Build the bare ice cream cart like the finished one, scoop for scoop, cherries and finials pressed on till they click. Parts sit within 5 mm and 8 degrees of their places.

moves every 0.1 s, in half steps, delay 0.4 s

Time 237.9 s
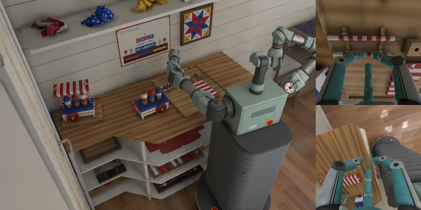C543 R667781627500600500469500405028t500478647i519511647m481511646e731746610 L513836666501600500549499587026t500521647i518490647m482490646e511769595

L498496495
hold
hold
L498496495
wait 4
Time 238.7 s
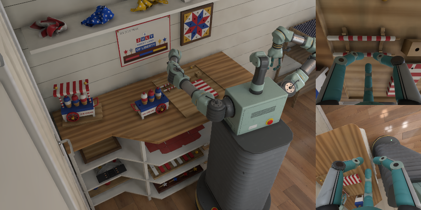C543 R667781627500600500469500405028t500478647i519511647m481511646e731746610 L513836666500600500549499587026t500521647i518490647m482490646e511769595

L500498496
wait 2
L500512496
L501526494498502499500
L501538494
L502540496
L502536496
L502526496
L500514496
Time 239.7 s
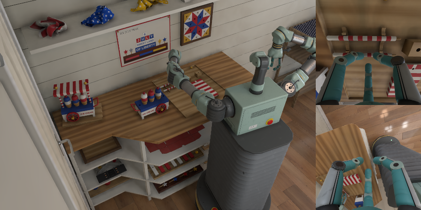C543 R667781627500600500469500405028t500478647i519511647m481511646e731746610 L513838665500600500549500587026t500521647i518490647m482490646e511769595

L500506496
hold
Lt500495500i496502500m503502500
Lm504502500
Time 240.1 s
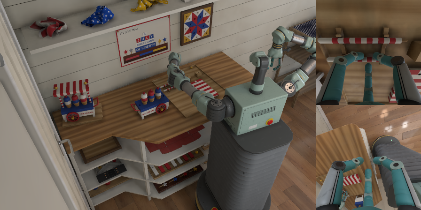C543 R667781627500600500469500405028t500478647i519511647m481511646e731746610 L513844665501600499550500587026t500521647i518490647m482490646e512773595

Lt500495500i496502500
Lt500496499i496502499m503502499
Lt500493497i492504496m506504497
Li493503497
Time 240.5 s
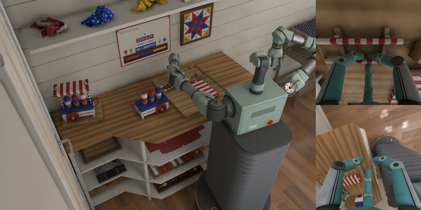C543 R667781627500600500469500405028t500478647i519511647m481511646e731746610 L513845665501600500550500587025t500521647i518490647m482490647e512774595

Li493503497m506504497
Lt500495498i494502498m507504497
hold
Li495501498
